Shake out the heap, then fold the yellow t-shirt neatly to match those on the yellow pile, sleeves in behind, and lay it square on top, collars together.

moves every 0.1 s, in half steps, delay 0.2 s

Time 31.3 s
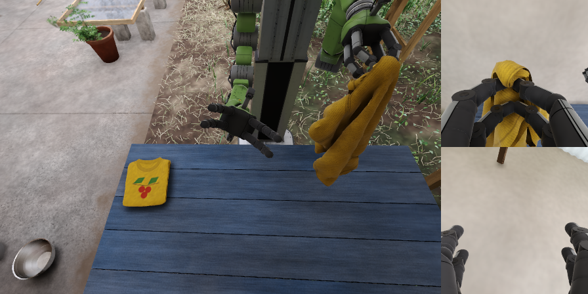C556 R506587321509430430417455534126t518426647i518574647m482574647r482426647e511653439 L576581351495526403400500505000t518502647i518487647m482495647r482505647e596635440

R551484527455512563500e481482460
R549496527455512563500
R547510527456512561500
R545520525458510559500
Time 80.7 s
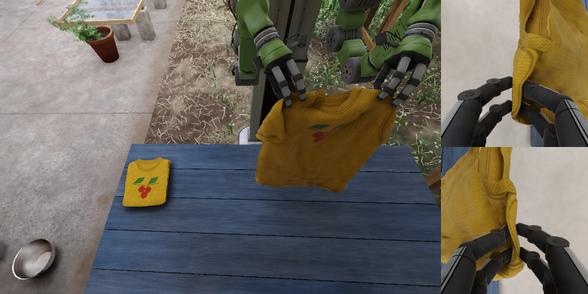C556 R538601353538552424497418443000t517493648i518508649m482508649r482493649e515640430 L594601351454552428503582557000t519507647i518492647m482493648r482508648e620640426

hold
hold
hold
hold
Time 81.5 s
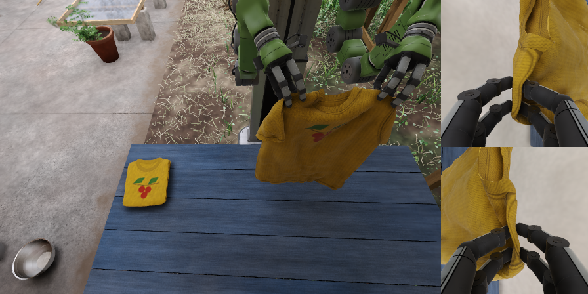C556 R538601353538552424497418443000t517493648i518508649m482508649r482493649e515640430 L594601350454552428503582557000t519507647i518492647m482493648r482508648e620640426

hold
hold
hold
hold
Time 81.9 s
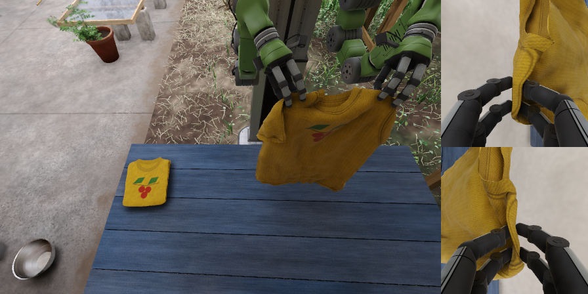C556 R538601353538552424497418443000t517493648i518508649m482508649r482493649e515640430 L594601350454552428503582557000t519507647i518492647m482493648r482508648e620640426

hold
hold
hold
hold
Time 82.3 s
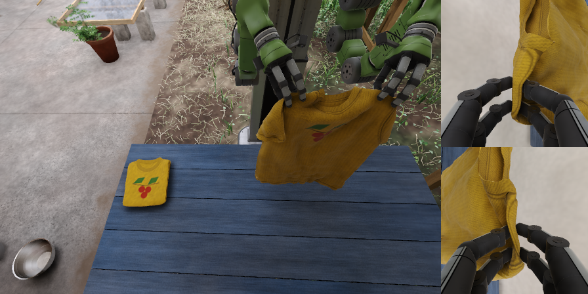C556 R538601353538552424497418443000t517493648i518508649m482508649r482493649e515640430 L594601350454552428503582557000t519507647i518492647m482493648r482508648e620640426

hold
B497500500
B488500500
B474500500
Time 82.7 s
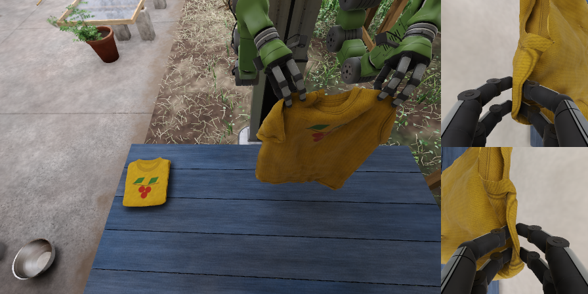C556 R538601353538552424497418443000t517493648i518508649m482508649r482493649e515640430 L594602350454552428503582557000t519507647i518492647m482493648r482508648e620640426

B460500500
B449500500
B443500500
B441500500
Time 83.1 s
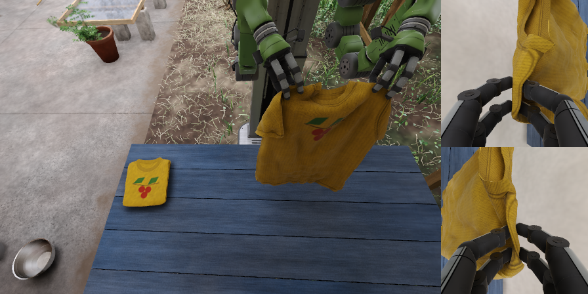C556 R539602368538552424497418443000t517493648i518508649m482508649r482493649e516640446 L595602366454552428503582557000t519507647i518492647m482493648r482508648e621640443

B444500500
B452500500
B463500500
B475500500
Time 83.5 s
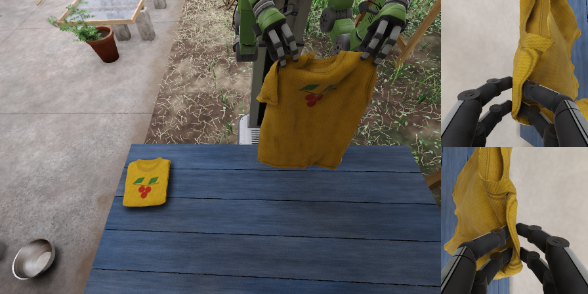C556 R540600396538551423497418443000t517493648i518508649m482508649r482493649e517640470 L597601393454551428503582557000t519507647i518492647m482493648r482508648e622640466

B489500500
hold
hold
hold
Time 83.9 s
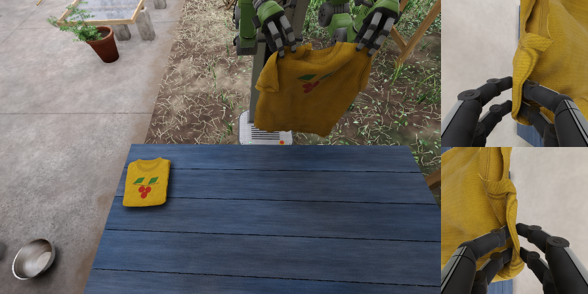C556 R541601402538552423497418443000t517493648i518508649m482508649r482493649e518640477 L597601399454552428503582557000t519507647i518492647m482493648r482508648e622640473

hold
hold
hold
hold
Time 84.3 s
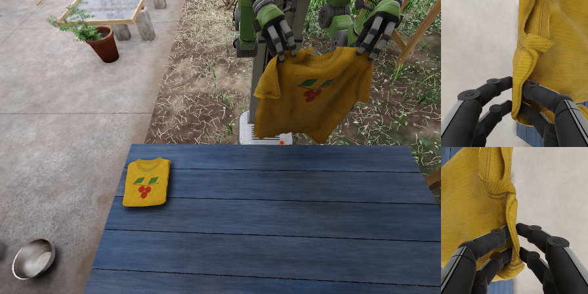C556 R541602400538552424497418443000t517493648i518508649m482508649r482493649e518640477 L597602397454552428503582557000t519507647i518492647m482493648r482508648e622640473

hold
hold
hold
hold
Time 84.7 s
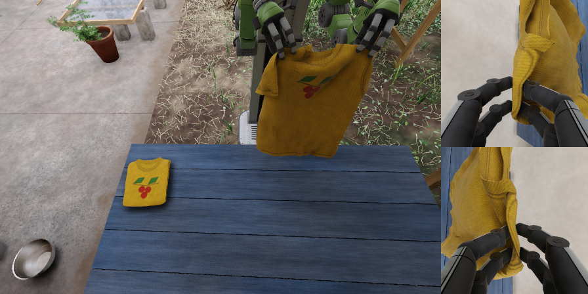C556 R541601400538552424497418443000t517493648i518508649m482508649r482493649e518640477 L597601398454552428503582557000t519507647i518492647m482493648r482508648e622640473

hold
hold
hold
hold
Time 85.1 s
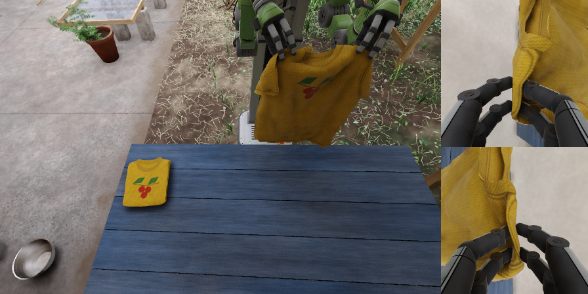C556 R541601400538552424497418443000t517493648i518508649m482508649r482493649e518640477 L597601398454552428503582557000t519507647i518492647m482493648r482508648e622640473

hold
hold
hold
hold
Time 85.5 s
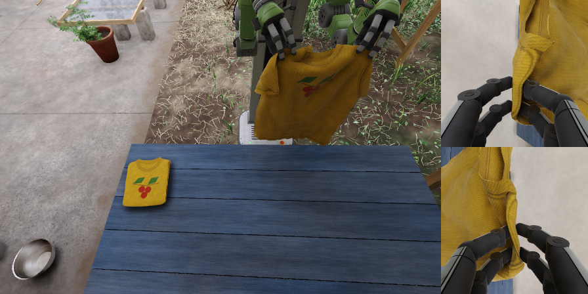C556 R541601400538552424497418443000t517493648i518508649m482508649r482493649e518640477 L597602397454552428503582557000t519507647i518492647m482493648r482508648e622640473

hold
hold
hold
hold
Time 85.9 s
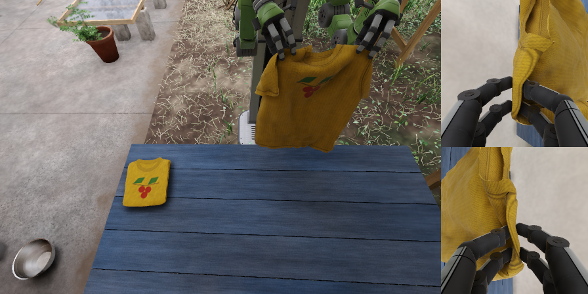C556 R541601400538552424497418443000t517493648i518508649m482508649r482493649e518640477 L597601398454552428503582557000t519507647i518492647m482493648r482508648e622640473

hold
hold
hold
hold
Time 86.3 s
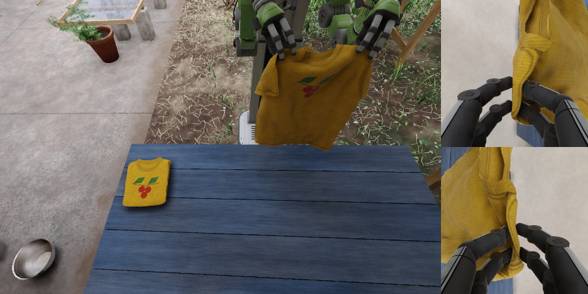C556 R541601400538552424497418443000t517493648i518508649m482508649r482493649e518640477 L597602397454552428503582557000t519507647i518492647m482493648r482508648e622640473

hold
hold
hold
hold
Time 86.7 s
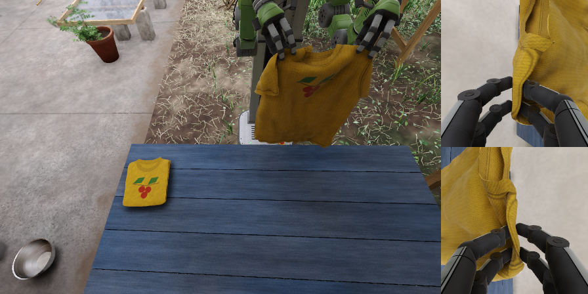C556 R541601400538552424497418443000t517493648i518508649m482508649r482493649e518640477 L597601398454552428503582557000t519507647i518492647m482493648r482508648e622640473

hold
hold
hold
hold
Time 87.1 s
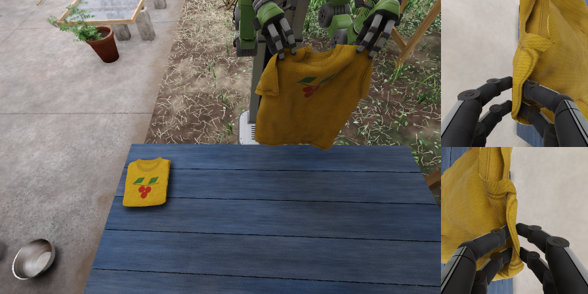C556 R541601400538552424497418443000t517493648i518508649m482508649r482493649e518640477 L597601397454552428503582557000t519507647i518492647m482493648r482508648e622640473

hold
hold
hold
hold
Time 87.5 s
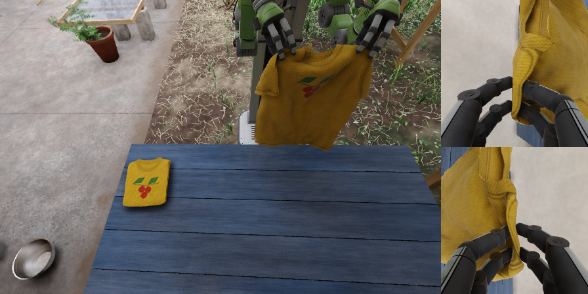C556 R541601400538552424497418443000t517493648i518508649m482508649r482493649e518640477 L597601398454552428503582557000t519507647i518492647m482493648r482508648e622640473

hold
hold
hold
hold
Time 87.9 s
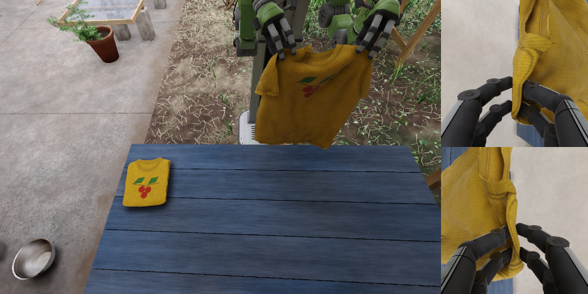C556 R541601400538552424497418443000t517493648i518508649m482508649r482493649e518640477 L597601398454552428503582557000t519507647i518492647m482493648r482508648e622640473

R499502510 L501502510
R500506516502500500500 L500506516502500500500
R500508522504498498500 L500508522504502502500
R501512528506498497500 L501512528506502501500
R500518534506498499500 L502516534506502501500
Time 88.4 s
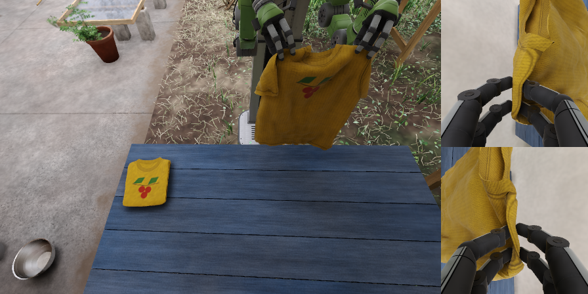C556 R541603403539553425497419442000t517493648i518508649m482508649r482493649e517641479 L597603400454553429503581559000t519507647i518492647m482493648r482508648e623640475

R500520538508496499500 L502520538506504501500
R500520540508496497500 L502522540508504501500
R502520538508498497500 L500520540510502501500
R502522538508498497500 L500520538508502501500
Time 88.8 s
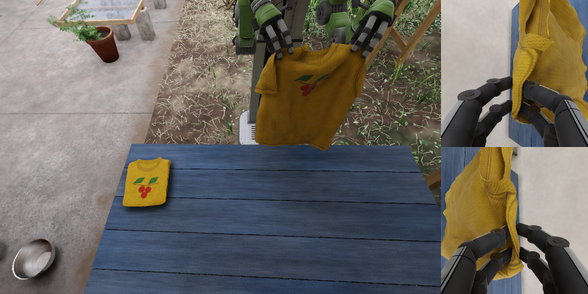C556 R541607411542556428497422437000t517493648i518508649m482508649r482493649e517643486 L597607408451556433503578563000t519507647i518492647m482493648r482508648e623642482

R502522538510496497500 L502520536508504501500
R500524536508498499500 L502524536508502501500
R500528532508500501500 L502528534508500501500
R502530532508500499500 L502530532508500499500
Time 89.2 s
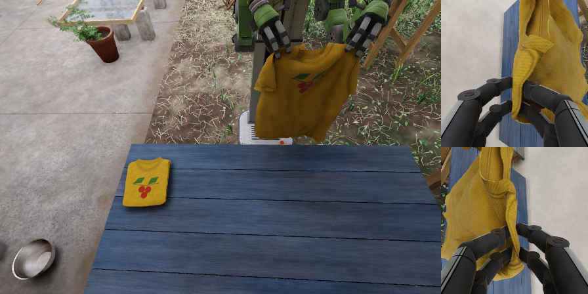C556 R541613418544559432496426433000t517493648i518508649m482508649r482493649e517645493 L598613416450560437503574567000t519507647i518492647m482493648r482508648e623644489

R502530532508500499500 L501530530508502499500
R501532528508500501500e503518524 L501532528508500499500
R500534522506500501500 L500534522508500497500
R501536512506500501500 L499536512506500497500
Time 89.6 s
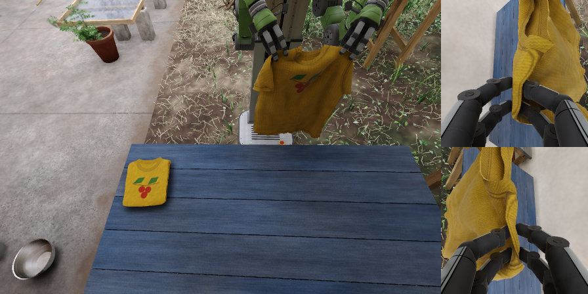C556 R542620425543563436496430428000t517493648i518508649m482508649r482493649e517648500 L598620422450563441503570571000t519507647i518492647m482493648r482508648e622647497

R500540504508502501500 L499540506506498497500
R500542504508502501500 L500542504508498497500
R500542504508502503500 L500542504508498497500
R500542504506500503500 L498542504508498497500
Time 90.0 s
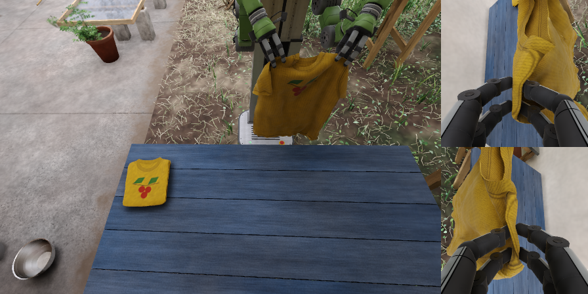C556 R542629426542567439496434425000t517493648i518508649m482508649r482493649e518653504 L598629424452567443504566575000t519507647i518492647m482493648r482508648e621651501

R501542506506500501500 L498542504508498497500
R500540504506502501500 L500540504506498499500
R500540504506502503500 L500540504506500497500
R500540504508502501500 L500542504508498497500
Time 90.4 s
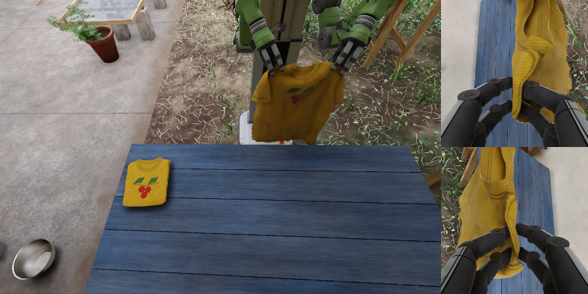C556 R542638427541571442496438422000t517493648i518508649m482508649r482493649e518657508 L598638424454571446504562578000t519507647i518492647m482493648r482509648e620655504

R500542504508502501500 L500542504508498497500
R500538504506502501500 L500536504506498497500
R500532504504502502500 L498530504504498498500
R498522504504502502500 L498522504504500500500
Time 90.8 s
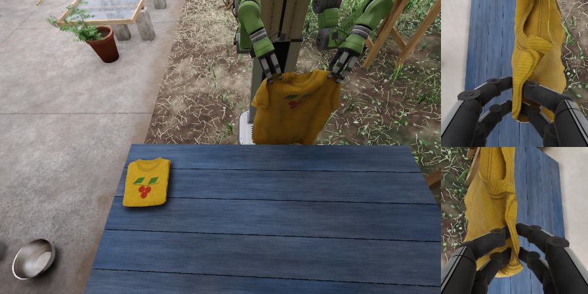C556 R542648427539574446496443418000t517493648i518508649m482508649r482493649e519660511 L598648424456574450504558582000t519507647i518492647m482493648r482509648e619658507

R498514502 L500516502504500500500
R500508502 L502508502
R500502502
hold
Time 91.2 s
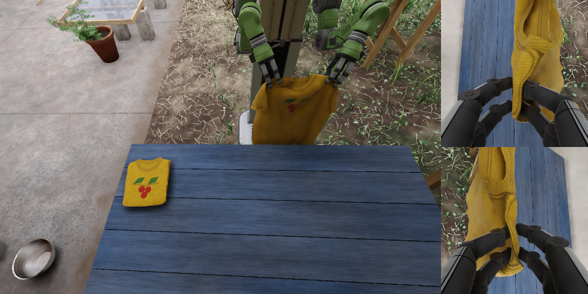C556 R542652427538576447495444417000t517493648i518508649m482508649r482493649e519661512 L598652424457576451504556583000t519507647i518492647m482493648r482509648e619659508

hold
hold
hold
R500498504 L500498504
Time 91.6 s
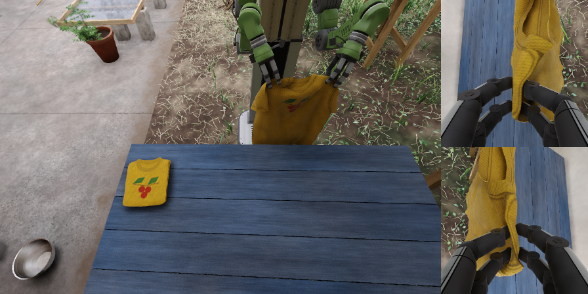C556 R542652427538576447495444417000t517493648i518508649m482508649r482493649e519661512 L598651425457576451504556583000t519507647i518492647m482493648r482509648e619659508

hold
hold
R500498504
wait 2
R500498502
hold
R500502496500500502500 L500502496
R499506488 L499506488500498498500
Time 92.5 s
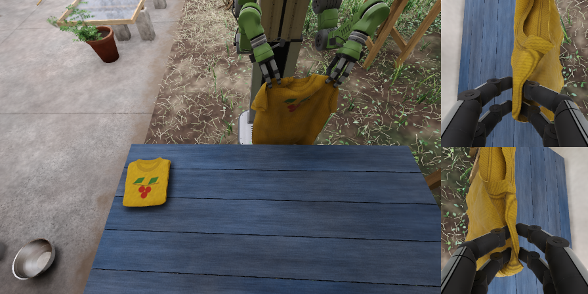C556 R542651428538576447495444417000t517493648i518508649m482508649r482493649e519661512 L598651425457576451504556583000t519507647i518492647m482493648r482509648e619659508

R500510478498502504500 L498510478498498496500
R499516470498504504500 L499516470498496496500
R498518462498504504500 L498518462499496494500
R497520458499504506500 L497520458499496494500
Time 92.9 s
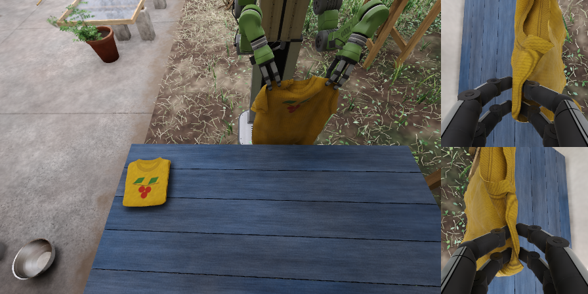C556 R542653424536576446496444417000t517493648i518508649m482508649r482493649e519662509 L598653421459576450504556583000t519507647i518492647m482493648r482509648e619660505

R497522456499504506500 L497520456497496494500
R497522456499504506500 L499522458497496494500
R499520458499506506500 L497522458497496494500
R500520460499506506500 L497520458497494494500
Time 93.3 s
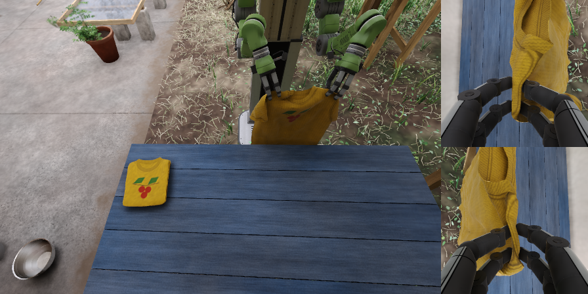C556 R541659413531578445496444418000t517493648i518508649m482508649r482493649e520663503 L597658411464578449504556582000t519507647i518492647m482493648r482509648e618662499

R497522458499504506500 L497522458497494494500
R497524458497504506500 L498524460497496494500
R498528462 L500528462497498494500
R498532466498502504500 L498532466498498496500
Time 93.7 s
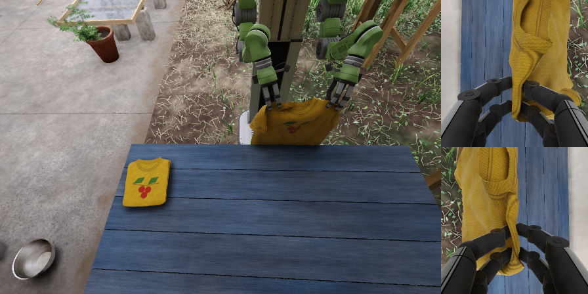C556 R541664403526579444496443418000t517493648i518508649m482508649r482493649e521663498 L597664401469579447504557582000t519507647i518492647m482493648r482509648e617663494

R498536468498502504500 L498534468498498496500
R498536468496502502500 L498534468496496496500
R496534468496504502500 L498534466
R496534468496504504500 L498536466498498498500
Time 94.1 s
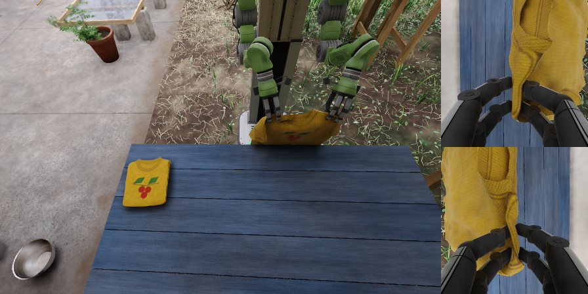C556 R540672395523579443496442418000t517493648i518508649m482508649r482493649e521664495 L597671392472579445505558581000t519507647i518492647m482493648r482509648e617664491

R498534466 L498536466498498496500
R498534466496502502500 L498536468496498496500
R498536466496502504500 L498534468496498496500
R498536468498502504500 L498534468498496496500
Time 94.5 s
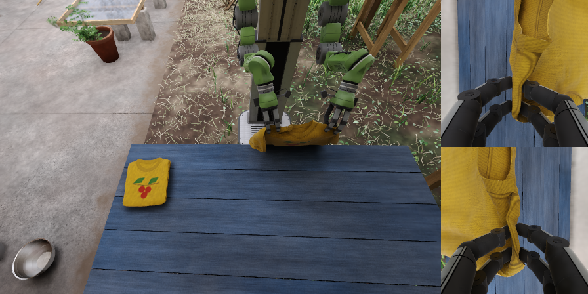C556 R540680387520579441496441419000t517493648i518508649m482508649r482493649e522665492 L596680384475579444504559581000t519507647i518492647m482493648r482508648e616665488

R498534468498502502500 L498534466
R498534468496504502500 L498532466498498498500
R499530470 L499530470496498496500
R499524474498502502500 L499526476
